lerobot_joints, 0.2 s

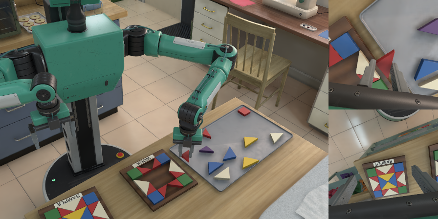R joints 106 56 -86 125 -73 99 -109, 443 -233 1042, 0 0 -100, 0 100 0, 110. L joints 86 49 -96 109 85 -82 27, 552 231 846, 0 -1 -100, 55 84 -1, 30. Torso joints 565. Base. Camera 1351 -375 1853, -67 41 -62, 50 86 4
{"right_j1.pos": 105.5, "right_j2.pos": 56.2, "right_j3.pos": -86.0, "right_j4.pos": 125.2, "right_j5.pos": -73.1, "right_j6.pos": 98.7, "right_j7.pos": -109.4, "right_grip.pos": 100, "left_j1.pos": 86.2, "left_j2.pos": 49.2, "left_j3.pos": -95.6, "left_j4.pos": 108.5, "left_j5.pos": 84.9, "left_j6.pos": -82.2, "left_j7.pos": 26.7, "left_grip.pos": 27, "t1.pos": 564.6, "forward.pos": 0.0, "left.pos": 0.0, "turn_left.pos": 0.0}

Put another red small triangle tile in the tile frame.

{"right_j1.pos": 105.4, "right_j2.pos": 56.3, "right_j3.pos": -86.0, "right_j4.pos": 125.3, "right_j5.pos": -73.2, "right_j6.pos": 98.6, "right_j7.pos": -109.4, "right_grip.pos": 100, "left_j1.pos": 86.8, "left_j2.pos": 44.4, "left_j3.pos": -96.3, "left_j4.pos": 109.8, "left_j5.pos": 84.9, "left_j6.pos": -82.2, "left_j7.pos": 30.3, "left_grip.pos": 22, "t1.pos": 565.6, "forward.pos": 0.0, "left.pos": 0.0, "turn_left.pos": 0.0}
